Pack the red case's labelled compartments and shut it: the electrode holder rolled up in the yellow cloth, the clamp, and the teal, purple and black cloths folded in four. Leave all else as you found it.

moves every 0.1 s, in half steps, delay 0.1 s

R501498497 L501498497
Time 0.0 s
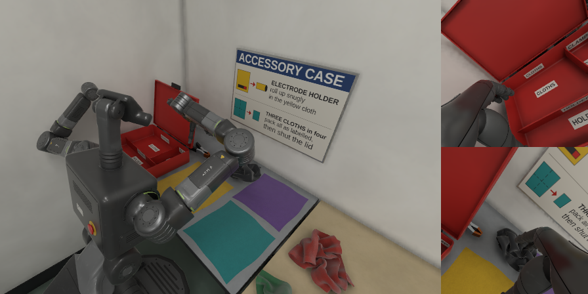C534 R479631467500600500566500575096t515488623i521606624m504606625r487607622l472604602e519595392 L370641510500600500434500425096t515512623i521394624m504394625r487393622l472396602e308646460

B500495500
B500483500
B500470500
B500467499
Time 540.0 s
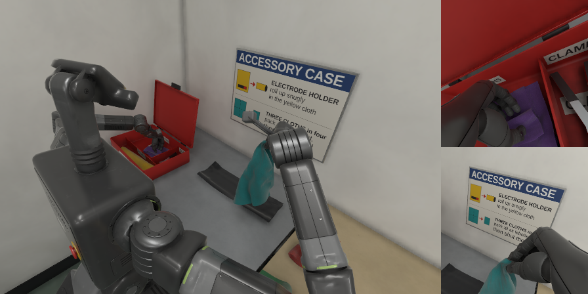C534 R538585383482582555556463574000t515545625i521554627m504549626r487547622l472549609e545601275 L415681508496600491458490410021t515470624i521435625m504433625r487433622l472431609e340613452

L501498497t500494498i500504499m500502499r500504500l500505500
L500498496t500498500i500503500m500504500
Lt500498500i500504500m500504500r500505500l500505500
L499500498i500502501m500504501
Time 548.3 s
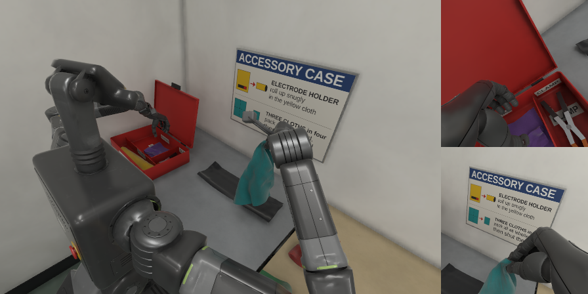C534 R538585383482582555556463574000t515545625i521554627m504549626r487547622l472549609e545601275 L425647498497600497434496425049t515485625i521421625m503421625r487420621l472419609e338607451

L513498490500506500500t500501500i500499501m501499500r500499500l500499500
L526498477500512500500t500502500i500498501m501498500r500498500l500498500
L544496464500520500500m500498500
L555496455500526500500t500502500i500498500m500498500r500498500l500498500
L562494448499530498500
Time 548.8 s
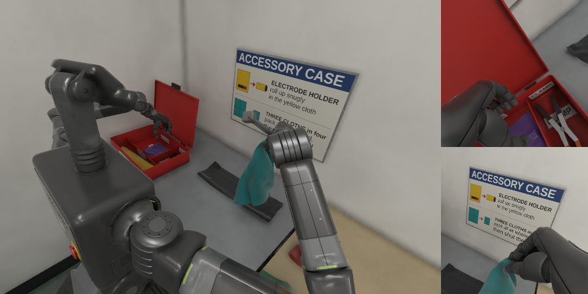C534 R538585383482582555556463574000t515545625i521554627m504549626r487547622l472549609e545601275 L430647495497600497429496430052t515487625i521420626m504420625r487419621l472417609e340609453

L566496446499532498500t500502500i500498500m500498500r500498500l501498500e534510522
L566496444502532499500e542512524
L568494443502534499500t500502500i500498500m500498500r500498500l500498500e548516525
L566496444500532500500l500499500
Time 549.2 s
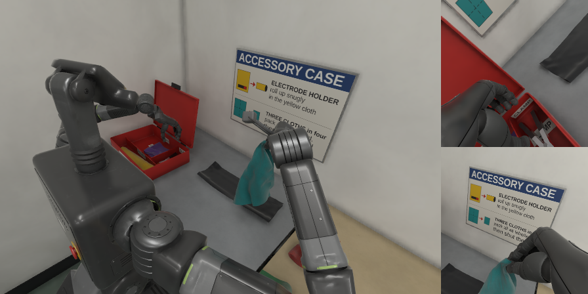C534 R538585383482582555556463574000t515545625i521554627m504549626r487547622l472549609e545601275 L445646482497600499413497450056t515489625i521418626m504417625r487417621l473414609e350613459

L569496444499534498500t500502500i500498500m500498500r500498500l500499500
L570502449499534498500l500499500
L571510455499532498500t500502500m500498500
L572516461500532500500m500499500l500499500
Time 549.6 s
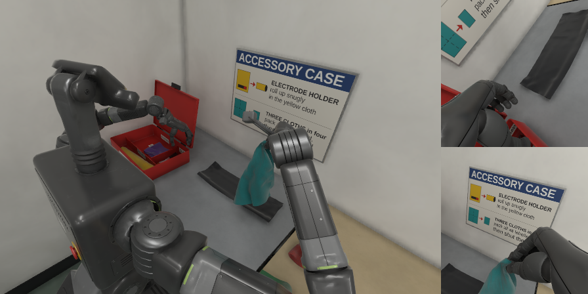C534 R538585383482582555556463574000t515545625i521554627m504549626r487547622l472549609e545601276 L459646471497600499404497473060t515490625i521416626m504416625r487415621l472413609e363617463

L574520465500532500500i500499499m500499500r501499500l500499500
L575522466499534498500
L575524466499534498500t500502500i500498500m500499500r500498500l500499500
L574524467501532497500m500499500
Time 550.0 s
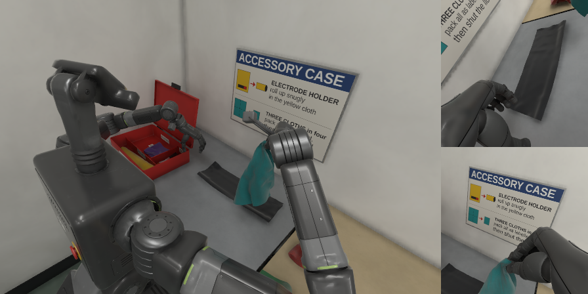C534 R538585383482582555556463574000t515545625i521554627m504549626r487547622l472549609e545601276 L473650464497600499400497494062t515491625i521415625m504415625r488414621l472412609e375621466

L575524466501532497500m500498500
L573524466499532498500m500499500e577510496
L574524465499534498500t500501500i500499500m500499500r500499500l500499500
L574522467501534497500m500499500
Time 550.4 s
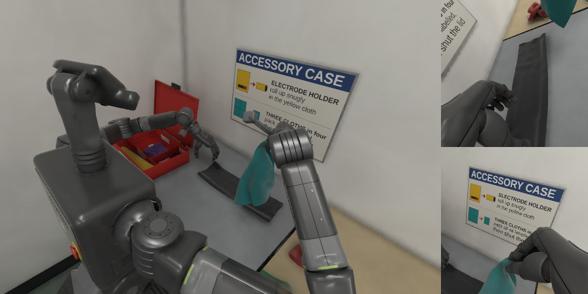C534 R538585383482582555556463574000t515545625i521554627m504549626r487547622l472549609e545601275 L489656457497600500402497517065t515493625i521413626m504413625r487413621l472411609e392625466

L574524467501534497500t500501500r500498500
L572526468501532497500i500499500m500499500
L571530467501532497500
L566538470499528498500
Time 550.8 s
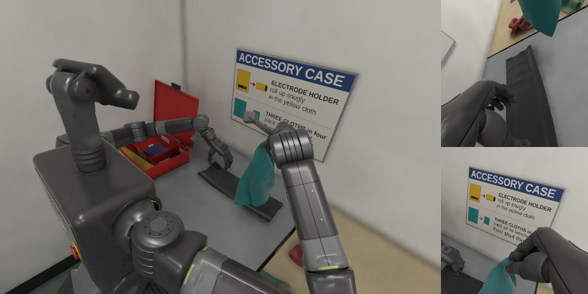C534 R538585383482582555556463574000t515545625i521554627m504549626r487547622l472549609e545601275 L507662450498600500410498544067t515494625i521412626m504412625r487411621l472411609e414628460

L561546473499524498500
L556554476501522497500
L552556478501522497500
L544558480499518498500
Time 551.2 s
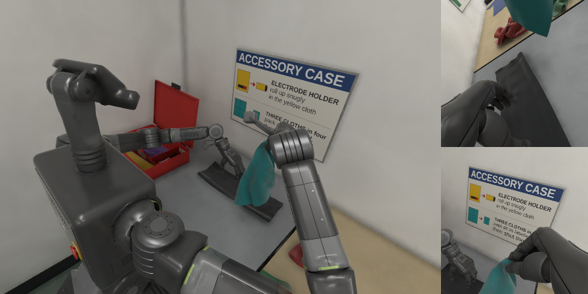C534 R538585383482582555556463574000t515545625i521554627m504549626r487547622l472549609e545601275 L520672444499600500419499559067t515494625i521412626m504412625r487411621l472411609e428631452

L535556484499514498500
L518548491502508499500
L505536497
L497520499
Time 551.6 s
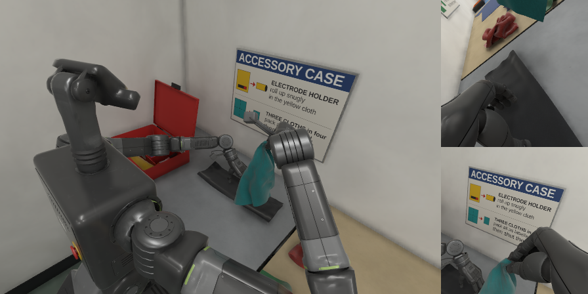C534 R538585383482582555556463574000t515545625i521554627m504549626r487547622l472549609e545601275 L527683441499600500425500566067t515494625i521412626m504412625r487411621l472411609e435633447

hold
L498498501
hold
hold
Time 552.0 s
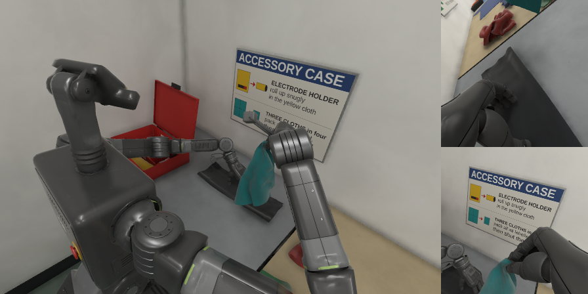C534 R538585383482582555556463574000t515545625i521554627m504549626r487547622l472549609e545601275 L527686441499600500425499566067t515494625i521412626m504412625r487411621l472411609e435634446

hold
L497500499
L497502499
L497504499
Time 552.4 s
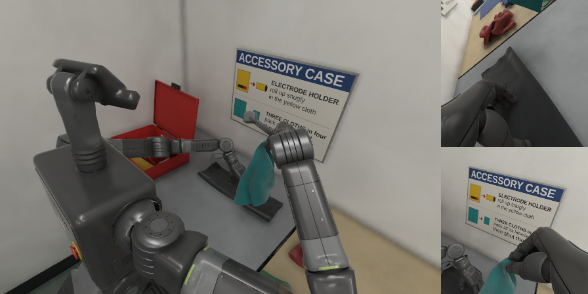C534 R538585383482582555556463574000t515545625i521554627m504549626r487547622l472549609e545601275 L527686441499600500425499566067t515494625i521412626m504412625r487411621l472411609e435635446

L497504499
L497506499
L496506500
L496506500
